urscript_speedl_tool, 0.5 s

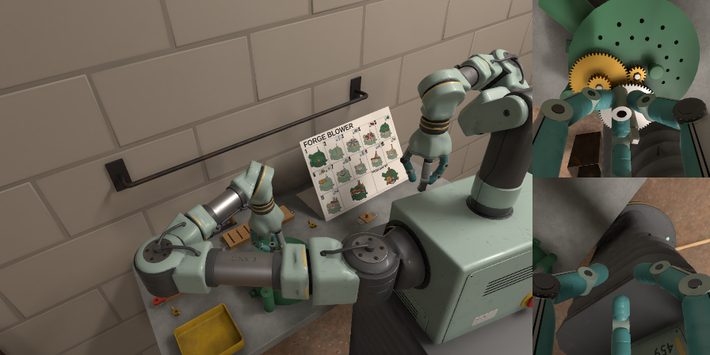R 340 557 693, 0 100 0, 65 0 -76, 29, tips 0 -23 146, 20 11 146, -20 11 146. L -52 711 651, 7 100 4, 30 -6 95, 13, tips 0 15 146, 13 -7 146, -12 -7 145. Base. Camera 876, -6 59 81, 100 10 0

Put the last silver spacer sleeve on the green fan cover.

speedl(in_tool([0.000, 0.000, 0.000, 0.00, 0.00, 0.00]), a=5) # right
rq_move(203) # right
set_thumb([0.000, 0.000, 0.000]) # right
set_index([0.000, 0.000, 0.000]) # right
set_middle([0.000, 0.000, 0.000]) # right
speedl(in_tool([-0.019, -0.124, -0.021, 0.10, -0.15, 0.88]), a=5) # left
rq_move(255) # left
set_thumb([0.000, 0.000, 0.000]) # left
set_index([0.000, 0.000, 0.000]) # left
set_middle([0.000, 0.000, 0.000]) # left
set_base([0.000, 0.000, 0.000])
